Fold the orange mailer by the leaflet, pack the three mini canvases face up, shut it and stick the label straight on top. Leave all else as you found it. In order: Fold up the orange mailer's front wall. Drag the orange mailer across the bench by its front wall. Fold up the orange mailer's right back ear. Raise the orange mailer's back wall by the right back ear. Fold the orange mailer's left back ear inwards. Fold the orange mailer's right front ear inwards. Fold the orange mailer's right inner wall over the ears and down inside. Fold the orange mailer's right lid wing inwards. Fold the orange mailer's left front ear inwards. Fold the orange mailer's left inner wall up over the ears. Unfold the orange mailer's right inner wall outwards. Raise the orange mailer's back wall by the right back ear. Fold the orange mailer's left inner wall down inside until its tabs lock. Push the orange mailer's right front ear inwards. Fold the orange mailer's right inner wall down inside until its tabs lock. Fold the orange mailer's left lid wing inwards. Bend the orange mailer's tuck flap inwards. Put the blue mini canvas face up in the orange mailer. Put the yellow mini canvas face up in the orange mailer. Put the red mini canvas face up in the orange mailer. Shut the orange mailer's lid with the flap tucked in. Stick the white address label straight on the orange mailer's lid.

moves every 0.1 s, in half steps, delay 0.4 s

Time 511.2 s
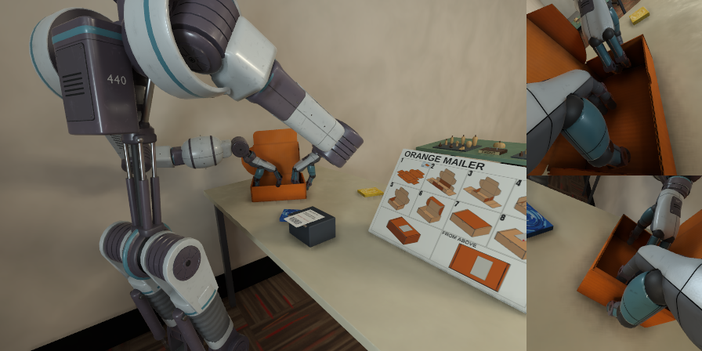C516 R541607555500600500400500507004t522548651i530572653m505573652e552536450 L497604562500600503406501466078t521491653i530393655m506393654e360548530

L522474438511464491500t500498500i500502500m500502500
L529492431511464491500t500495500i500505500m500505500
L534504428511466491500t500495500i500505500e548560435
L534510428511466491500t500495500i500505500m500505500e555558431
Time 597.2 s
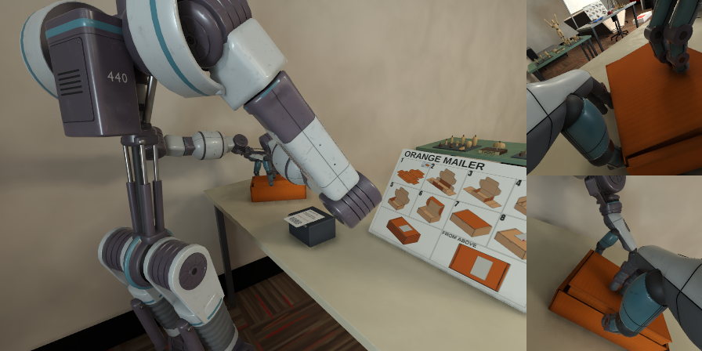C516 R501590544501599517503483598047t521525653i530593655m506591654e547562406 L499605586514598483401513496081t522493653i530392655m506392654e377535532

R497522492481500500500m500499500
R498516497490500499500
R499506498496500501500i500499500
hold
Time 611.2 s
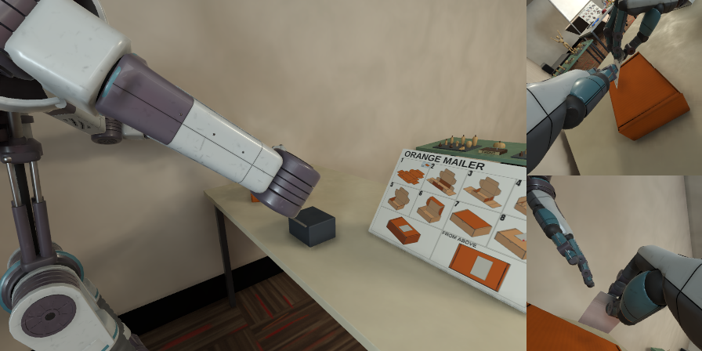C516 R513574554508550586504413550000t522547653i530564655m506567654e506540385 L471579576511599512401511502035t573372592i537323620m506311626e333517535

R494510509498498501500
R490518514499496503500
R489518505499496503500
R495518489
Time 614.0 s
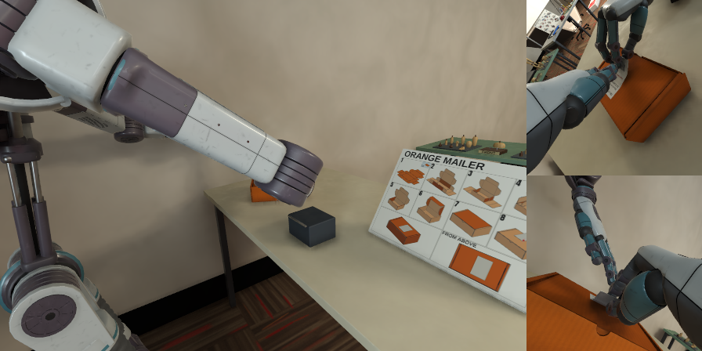C516 R512589551503566575503425566000t522547653i530564655m506567654e509536386 L483587580499598521405492531035t573372592i537323620m506311626e359517535

L498512501
hold
hold
Lm501502502
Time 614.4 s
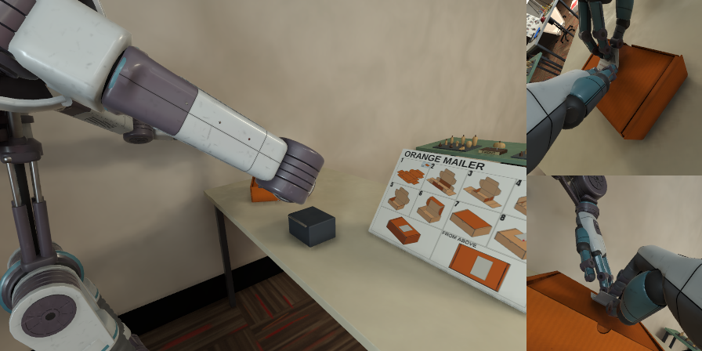C516 R512589551503566575502425566000t522547653i530565655m506566654e509535387 L486595582495597524409486538035t573372592i537323620m506310626e367518533

L500506500m501502503
L500510500i501500500
L500516500m500503503
L500522500m500502502
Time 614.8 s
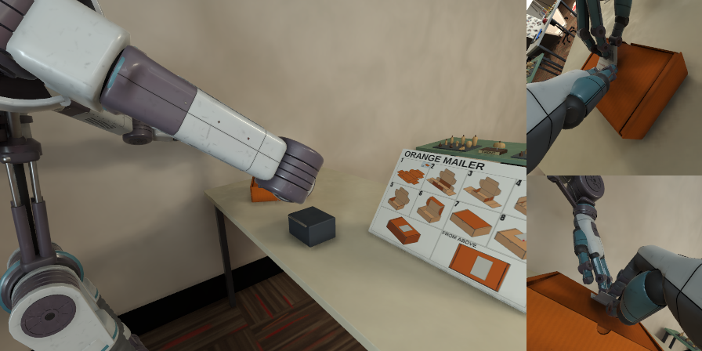C516 R512589551503566575502425566000t522547653i530565655m506566654e509535387 L486596582497597524408488538036t573372592i537323619m506309624e367519533

L500524500
R501500502 L500526500m500504505
L502526499i501502502
L503526498i501502503m501506507
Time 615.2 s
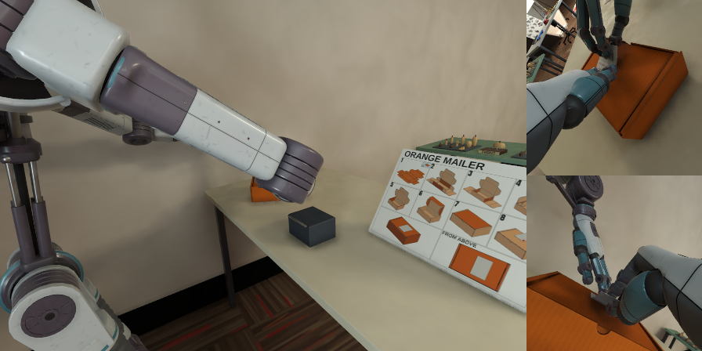C516 R512589551503566575502425566000t522547653i530565655m506566654e509535387 L486596582498597524408489538036t573372592i538322619m506309624e367520532

L503526498i501503504m501507508
L503528498m501508509
L503528498m501508509
Li501504504m501508510
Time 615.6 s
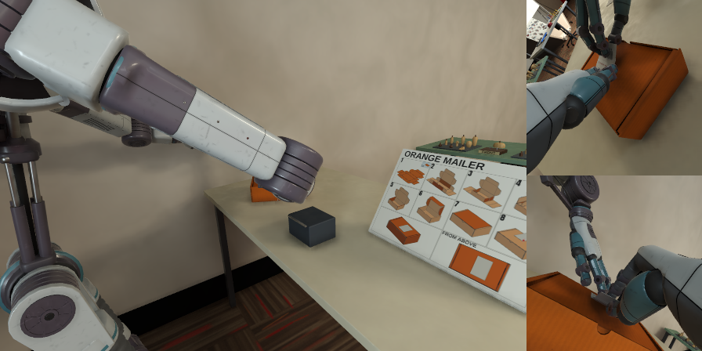C516 R512589551503566575502425566000t521546653i530565655m506566654e509535387 L485598582501597522408492538038t573372592i537321617m506307622e366521532

Li501504505m501509510
L502526499i501504505m501509510
Li501504505
Lm501510510
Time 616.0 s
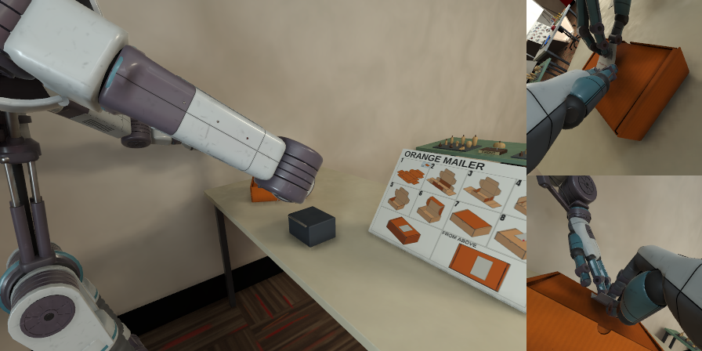C516 R512589551503566575502425566000t521546653i530565655m506566654e509535387 L486599582503598522408495539037t573372592i537321618m506308623e366522531

Rt500501500i500499500 L501530497m501510511
Rt500499500i500501500 L501532497i502504505m501510511
Rm500501500 L501534497i502505505
Rt500499500i500501500m500502500 L502534499i502505505m501511512
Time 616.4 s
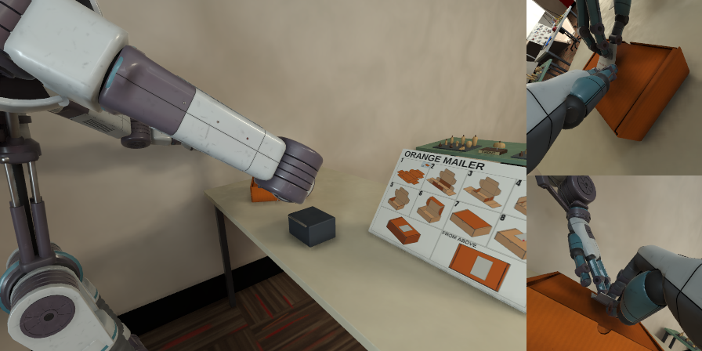C516 R512589550503566575502425566000t521546653i530565655m506566654e509535387 L486599582504598521408495539037t573372592i537321618m506309623e365523531

Rt501499500i500502500 L502534499i502506506
Rt501497500i500504500m500504500 L502536499m502512513
Rt501492500i500509500m500508500
Rt501491500i500509500 L501536497m501513513
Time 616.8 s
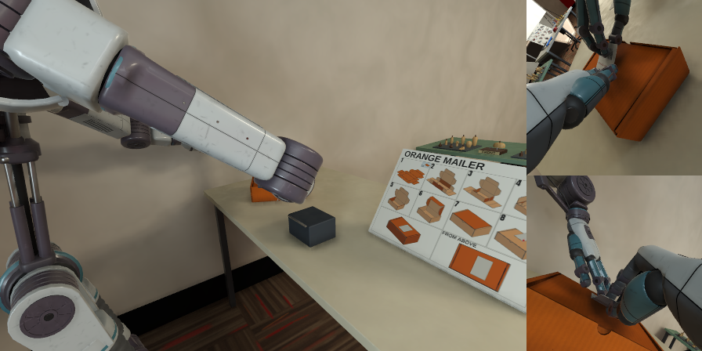C516 R511589550503566575502425566000t520545653i530566655m506566654e509535387 L486599582505598521408496539037t573372592i537321618m506308623e365523531

Rt501492500 L501538497i502506507m501513514
Rt502494500
Rm500501500 Lm501513514
Lm501514514
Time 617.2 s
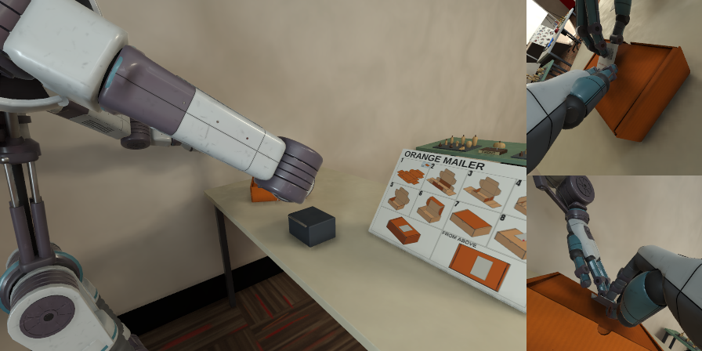C516 R511589551503566575502425566008t520542653i530570655m506571654e509535387 L486599582506598521408497539037t573372592i537322618m506309624e365523531

Rt501498500 Li502506507
Rt501498500 L499538498i502507507m501514514
Rt501499500 L499540498i502506507
Lm502514514
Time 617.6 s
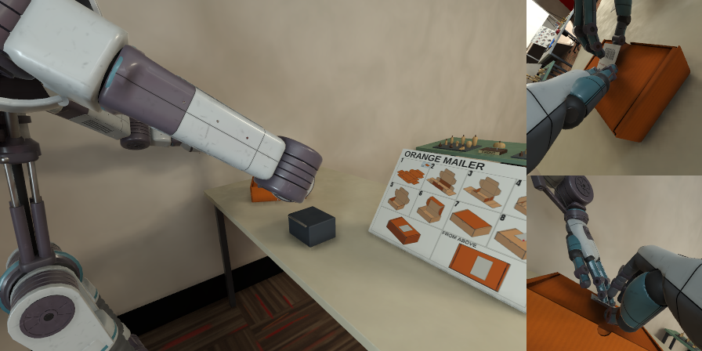C516 R511589551503566575502425566020t521536653i530576655m506576654e509535387 L486599582507598521408498539036t573372592i537322618m506309624e365524531

Rt500501501
R504504502t499502501 L500540500
R504502499t499503501 Li503506507
R505504497t499502500
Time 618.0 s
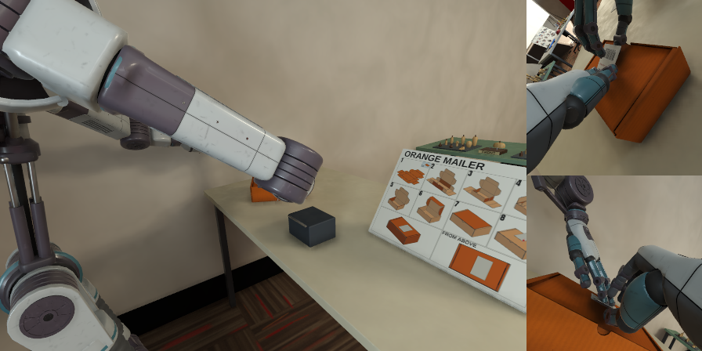C516 R511589550503566575502425566021t522535653i530576655m506576654e509535386 L486599582507598521408498539036t573372592i537323619m506310625e365524531

R507502496 Li502506506m501515515
R504502495t500501500 Li502507507
R504502495t500502500
R503504498 L499542498
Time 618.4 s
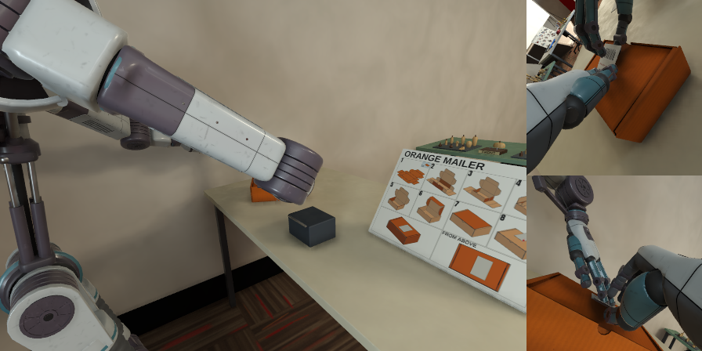C516 R511589550503566575502425566019t522536654i530576655m506576654e509536386 L486599582507598521408499539036t573372592i538322619m506310625e365524530

R505504497 Li502506506
R503504498
R504506495 Lm501515515
R502504496
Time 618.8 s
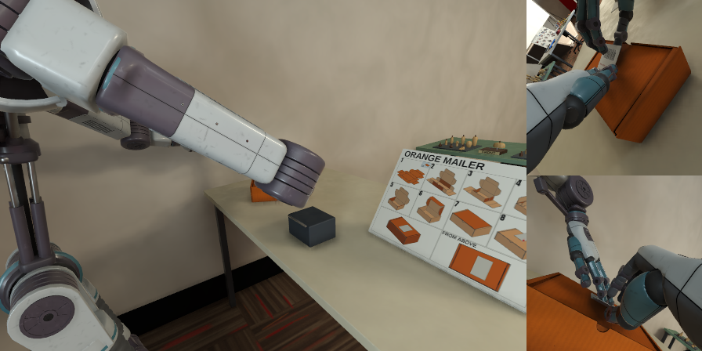C516 R511588548503566575502425566018t521538654i530576655m506576654e510536384 L486599582507598521408499539036t573372592i538323619m506310625e365524531

R504504495 Li502506507
R505504497
R505506497 L499544498
hold
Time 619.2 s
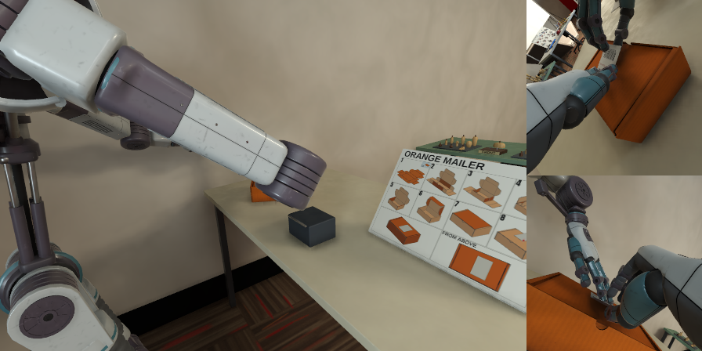C516 R511588546503566575502425566017t521539654i530576655m506576654e510536382 L486599582507598521408499539036t573372592i538323619m506310625e365524530

R504506502 Lm501516516
hold
hold
R506502491t500499500i500501500m500501501
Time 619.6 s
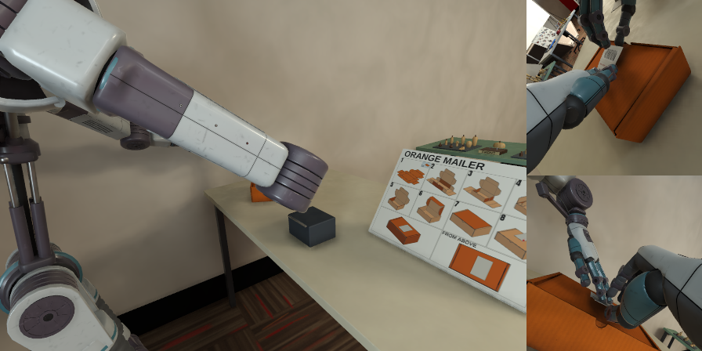C516 R511588545503566575502425566017t521539654i530576655m506576654e510537380 L486599582507598521408499539036t573372592i538322619m506310625e365524530

R510500482
R515498483494504502500m500501500e493520471 Li502507507
R517496493489504502500
R503486505489498502500e450562482 Lm501516515
R506482506489498502500e421588489 L497544499
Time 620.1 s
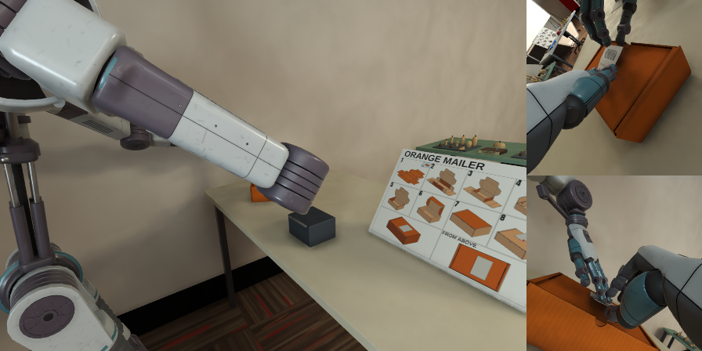C516 R512588543503566575502425566017t521539654i530577655m506577655e511537379 L486599582508598521408499539036t573372592i538323619m507310625e365524530

R527492497482506502500e401598498 Li502506506
R553494497473512503500e409574521
R561486505467514505500e432542549
R558480519464512507500e457510569 Li502506507
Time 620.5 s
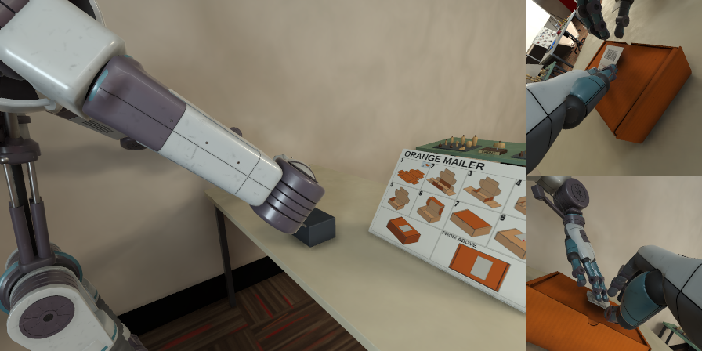C516 R513585541503570571503429570019t521538654i530577655m506577654e507544374 L487599582508597521408499539035t573372592i538323620m506311626e365524530

R549488530464512507500e483484580 Li502506507
R540494546463512505500e501464590 L497546499
R533500555463512505500 Li502506506
R529504560463512505500
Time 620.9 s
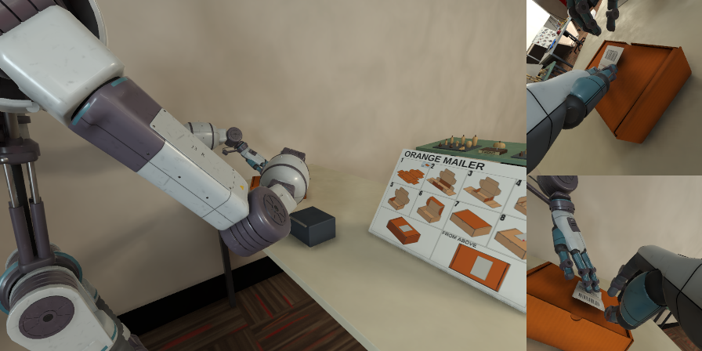C516 R522582540504583556510444582019t521538654i530577655m506577654e490558378 L487599582507597521408499539035t573372592i538323620m506311626e365524531

R527512559464512504500e487442611 L497546499
R521526551464510504500e474444610 Li502505506
R514540539464510504500e469446602 Lm501515514
R510542527466510503500e470446589
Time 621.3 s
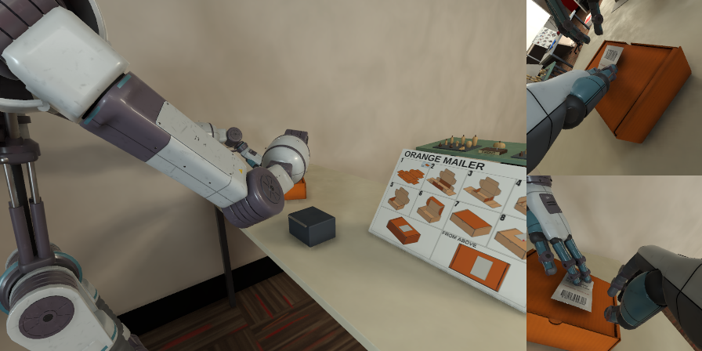C516 R529581546503594533519467592019t521538654i530577655m506577654e489552395 L486599582508598521408499539035t573372592i538323620m506311626e365524531

R507536517471508503500e474454570
R504530509e486472538
R502522506494502499500
R503514505 Lm500516516
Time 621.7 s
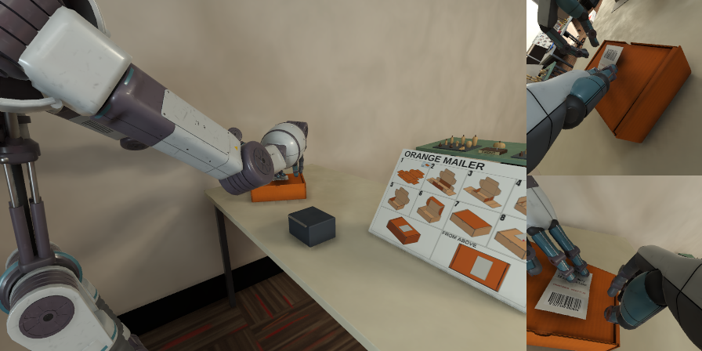C516 R532587553500600509527492596019t521538654i530577655m506577654e485540417 L486600582508598521408499539036t573372592i538322619m506310625e365524530

hold
Li502507507
Lm501516516
R505508504
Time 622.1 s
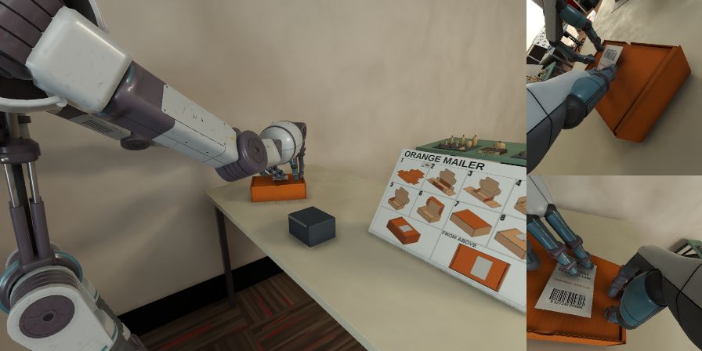C516 R532592554499600499530502595019t521538654i530577655m506577654e481534426 L486600582508598521408499539036t573372592i538322619m506310625e365524530

R505514504
R505520504
R503522505
R502528503
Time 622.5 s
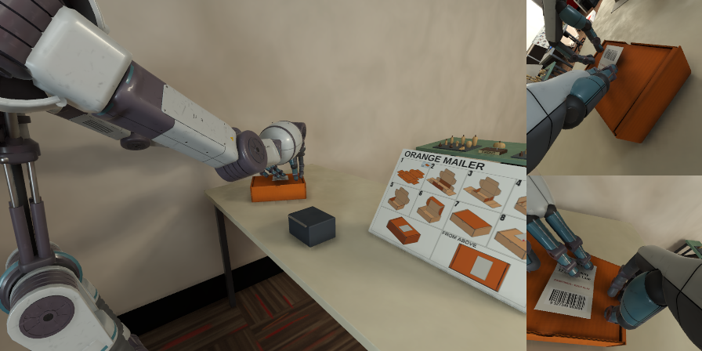C516 R532592554500600499530501595019t521538654i530577655m506577654e481534426 L486599582508598521408499539035t573372592i537323619m506310625e365524530

R504532502
R504534502i500503501m500502501 L498548501
Li503506507
Li503506507
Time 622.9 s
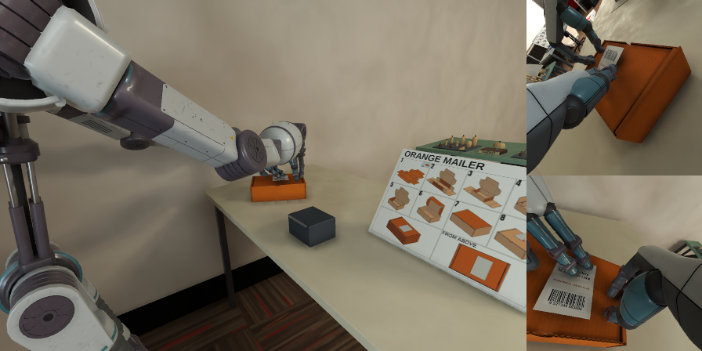C516 R532592554500600500530500595018t521538654i530576654m506576654e481534426 L486599582508597521408499539035t573372592i537323619m506310626e365524530

Ri500504501
R504534502m500503501
R504536502t500500499i500505501 L501540502m502517516
R504538502 L501530502i504507508
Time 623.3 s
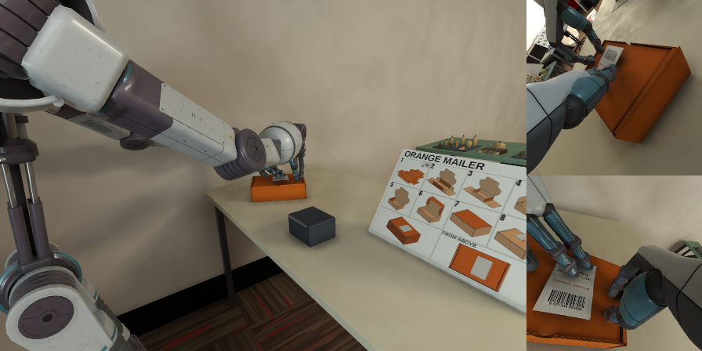C516 R532592554500600500530500595017t521538654i530575654m506577654e481534427 L486600582508597521408499538036t573372592i537322619m506310625e366524530

Rt501501500i500505502 L501524502
Rt501500500i500507502 L499522503i504506506m503516516
Rt501504500i500502501m500501501 L497524495508496526500
Rt501508499i500499500m500499500 L491526472504484524500i505505505m503515514
Rt501509498i500498500m500498500 L486528449503472522500i505504504
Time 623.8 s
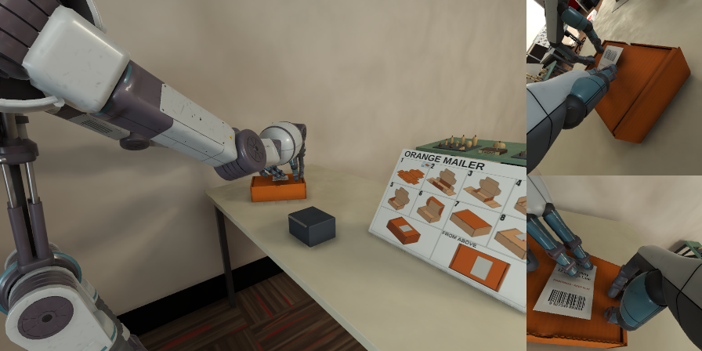C516 R532593554500600500530500595018t521538653i529575653m506577654e481534427 L486599582507598521408499538035t573372592i537323620m505311626e365524530

Ri500499500 L483528437501468523500i505503503m505514513
Rt501507498m500499500 L484528432500468522500i505503502m507513512
Rt501503500i500502501m500502501 L487528429500470522500i506502502m508512511
R502538496t501500500i500503501 L489528428499472520500i506501501
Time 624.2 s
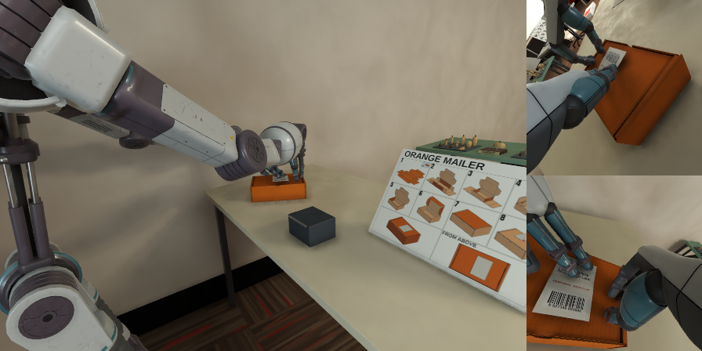C516 R532592555499600500530500595018t521537653i529575653m506576654e481534427 L486598579503598521406496533033t573372592i536325622m504312628e363523531

Ri500504502 L492528426497474521500i506502502m510511510
Rt500499501 L493528428496472519500i505502502m510510510
Rt500498501 L499526429496472519500i504502502m511510510
R502540496m500503501 L501526428496472519500i502501501m512510510
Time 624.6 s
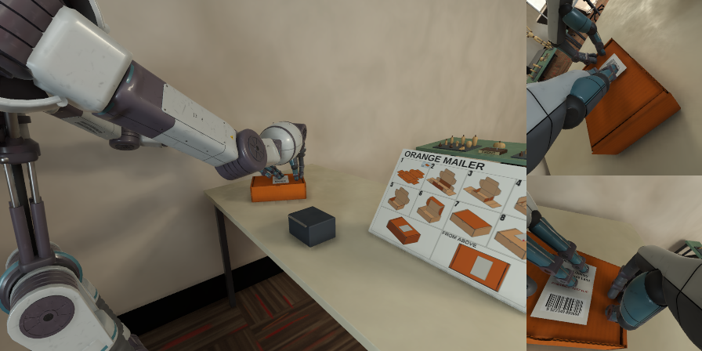C516 R532593555500600500530500595011t521542652i529573653m506574653e481534427 L483597567496598518400494507033t573372592i537325622m501313628e353524532

L503524428493472519500m513510510
L510524439492476517500i499500500m513511510
L523524461m513511511
R502542496 L533526481i498499499m513511511
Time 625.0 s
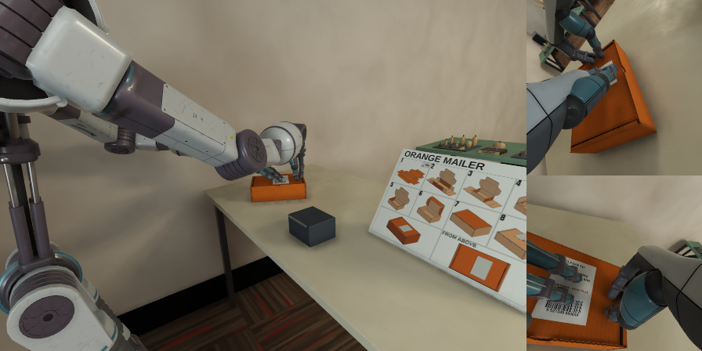C516 R532593555500600500530500595011t521542652i529572653m506574654e481534427 L482597553491599514402493483034t573372592i541324621m501312627e349528530

L538526489i498499499m514510510
L536528496i497498498m513508507
R501544497 L523526514m513507506
L511526528m511506505
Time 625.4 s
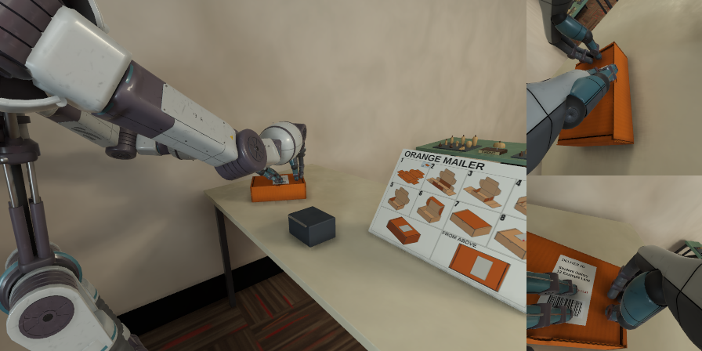C516 R532593555500600500530500595012t521542652i529572653m506575654e481534427 L484597542487599510407492465034t573372592i541325621m504312627e352532527

R502546499t500497501 L505528537m509503503
R503546498 L505526540m507501501
L504526543m500502502
L505524544m495501502
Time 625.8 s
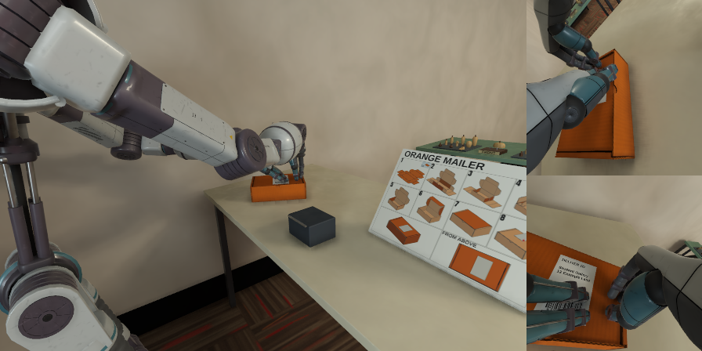C516 R532593555500600500530500595012t521542652i529572653m506575654e481534427 L490596542488599511407493465032t573372592i538323620m509316631e358533526

L505522544m491501503
L504522546m490502503
L502520547m489504505
L495520539m488504506
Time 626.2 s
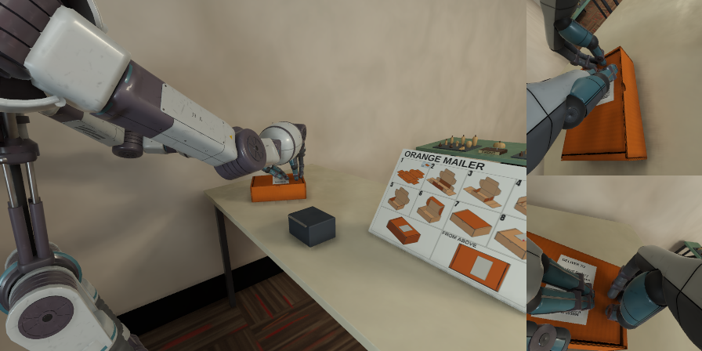C516 R532593555500600501530499595012t521543652i529574653m506576654e481534427 L490596549488599511406492468034t573372592i538322619m522314628e359531527

L480520528m487507509
L465522516m488508510
L457522511i500501501m493508510
L458522509m493510511
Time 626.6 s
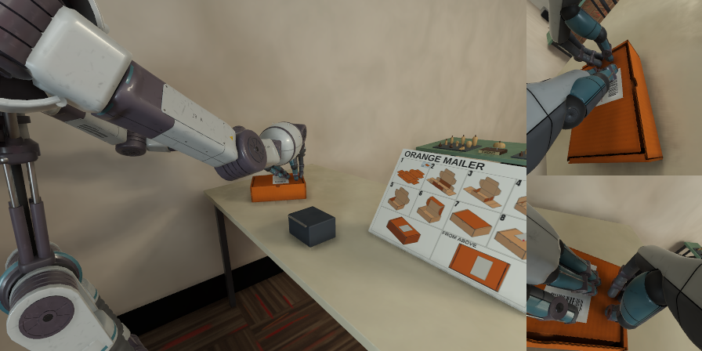C516 R532593556500600502530499595014t521541653i530576654m506577654e481534427 L491596556486598510405490470037t573372592i538322619m518308622e362529528

L458524506i500502502m495510512
L458524506m495511513
L457524507m497512513
L461524502i500503503m499515515
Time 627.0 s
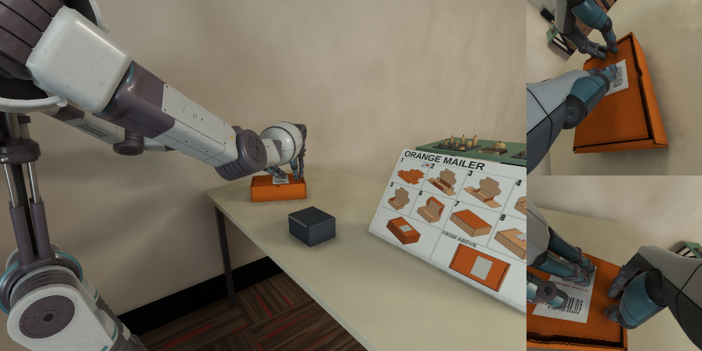C516 R532593556499600501530499595014t521541653i530575654m506576654e481534427 L486597559485598510405489469038t573372592i538322618m507306621e358529529

L474524486m500515515
L487524473i499503503m501515515
L493526464i500503504
L495526463494498513500i500503504m503513514
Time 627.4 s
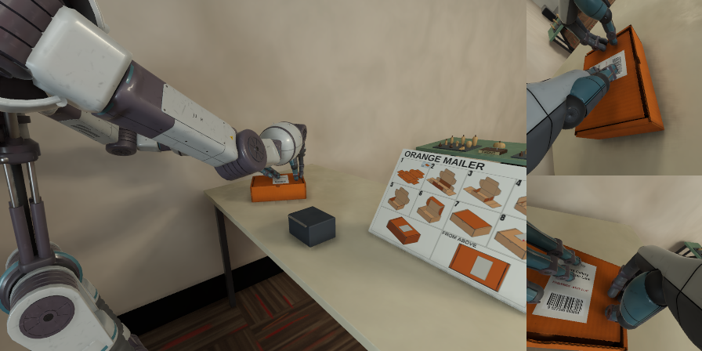C516 R532593556499600502530499595014t521541653i530575654m506576654e481534427 L479597559486598510406490469038t573372592i538322618m503306621e350529529

L495524460i501503504m505514514
R503544493 L497524459i502502503m508514515
L497524459m510514515
L498526461i503502502m511514515
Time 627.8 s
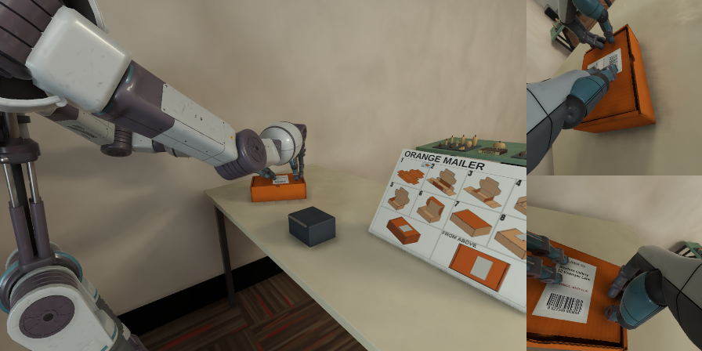C516 R532593556499600501530499595015t521541653i530575654m506576654e481534427 L476597555486599511406491467036t573372592i536323619m498309623e346530529

R502542496 L499524458i503501501m513514515
L505524463m514513514
L520524475i502501501m515513514
L532524486m516512513
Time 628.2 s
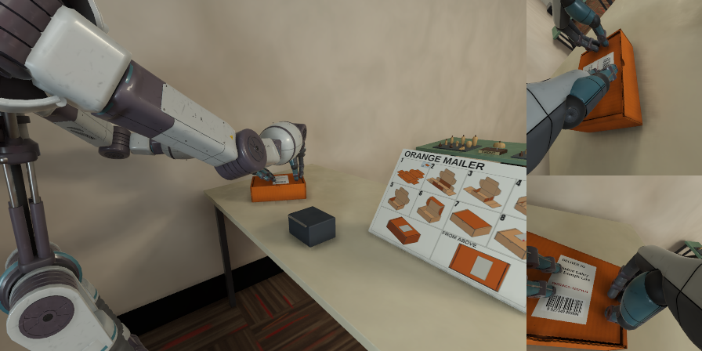C516 R532592555499600500530500595015t521539653i529574654m506576654e481534427 L475597548487598511407491465035t573372592i536323620m496311625e344531528

L539524491i500501500m518511511
L537526495i499499498m519510509
R502544496 L526528495m518509509
Lm518508507
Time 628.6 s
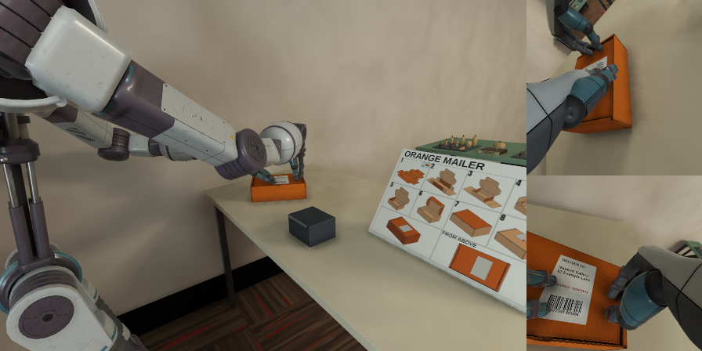C516 R532592555500600500530500595015t521539653i529573654m506576654e481533427 L476597542487598511407492464034t573372592i539324621m496313628e345533527

Lm519505505
Li499499500m520502501
L506524494m521501500
L506506494m520501499
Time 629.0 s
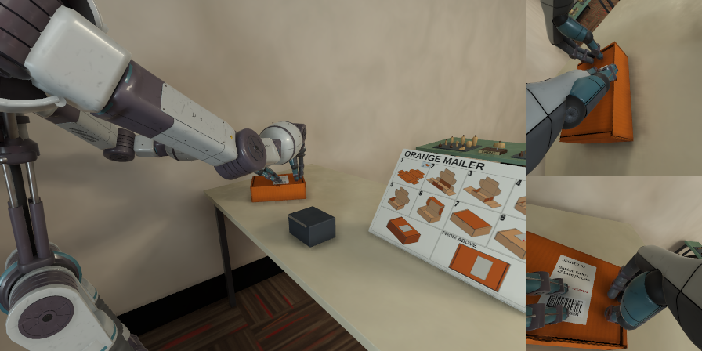C516 R532592555500600500530500595015t521539653i529573654m506576654e481533427 L482596542488599512407493464031t573372592i538324620m501318634e350534526

L506484498m514506504
L503468501m507505504
R504542495 L507470507497508509500i500499498m501503502
L516496518503516508500i499499498m490497498
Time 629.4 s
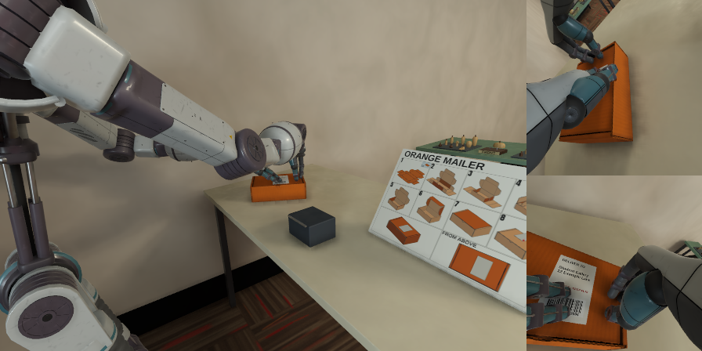C516 R532592555500600500530500595015t521539653i529573654m506576654e481534427 L482596541488599511407493464034t573372592i538322619m510313629e350534526

L528526527506524506500i499499499m487496497
L531540530508526505500i500501501m489493494
R503544493 L528536527509522503500m493496495
R501546494 L516522518506512501500i500501501
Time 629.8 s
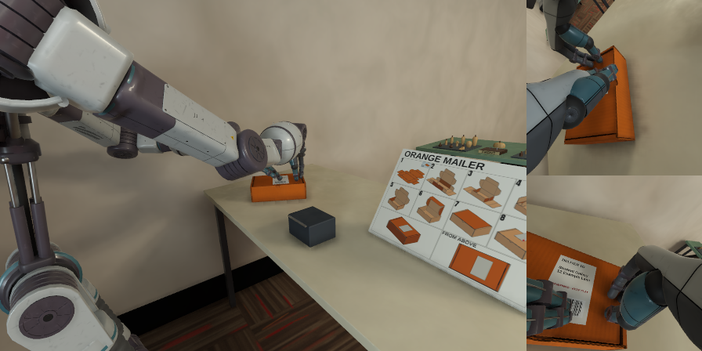C516 R532592555499600500530500595015t521539653i529573653m506576654e481534427 L482590541483598510406487467032t573372592i538323620m521318632e353531528

Lm498499499
hold
hold
L502516503
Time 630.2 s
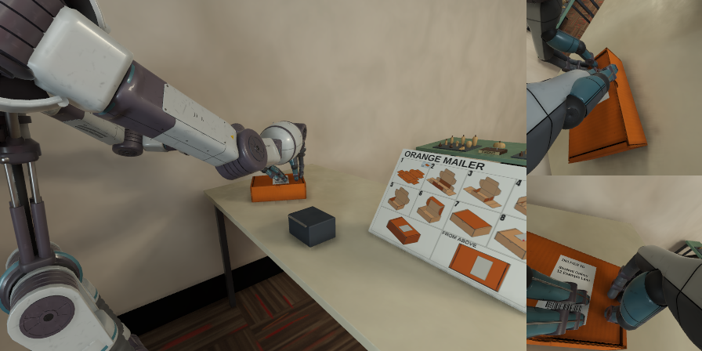C516 R532592555499600500530501595015t521539653i529573653m506575654e481533427 L487594547482596519403485482035t573372592i538323620m508311627e359530528

L503528508
L502536511
L502534511
L503528508499500506500m501502502
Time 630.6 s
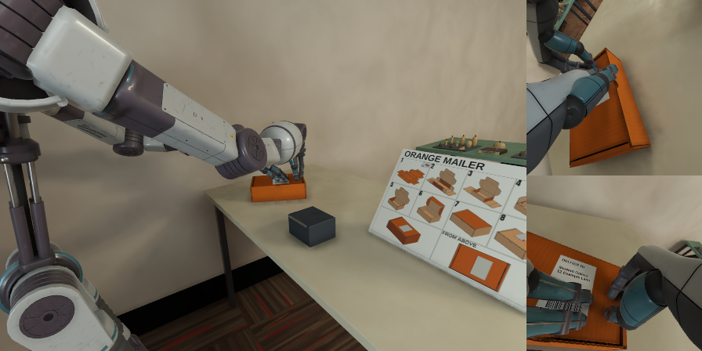C516 R532592555500600500530500595015t521539653i529573653m506576654e481533427 L488594547482596520402486484036t573372592i538323619m506310626e359530528

R503546493 L503522505
L498520504m502503504
L484522505m502503504
L471522507i501502502m502504505
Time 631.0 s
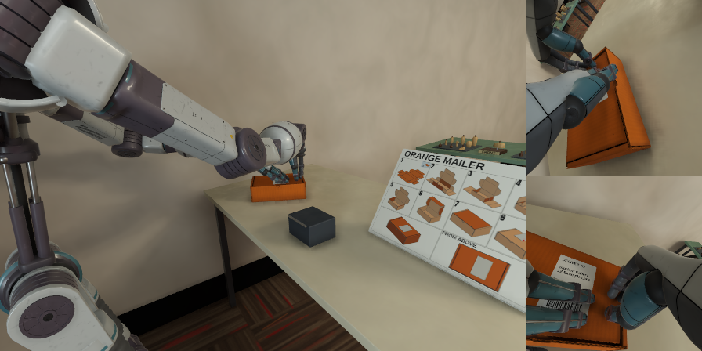C516 R532592555500600500530500595015t521540653i529574654m506576654e481533427 L488597548486597521402489484037t573372592i538322618m505308623e358531527

R503544493 L464520507i501504504m502506507
L459520507i501505506m502508509
L461522506m502509510
R505542492 L461522509
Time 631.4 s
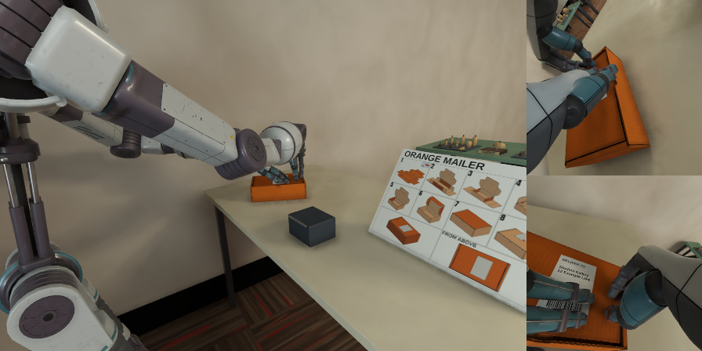C516 R532592555500600501530499595015t521540653i529574654m506577654e481533427 L487598548487597521402490484038t573372592i537320616m505307621e356531527

L461522509i500506507
L465522509i500507508
R503542493 L477522508i500507509m500509511
L487522506i501507509m500509511
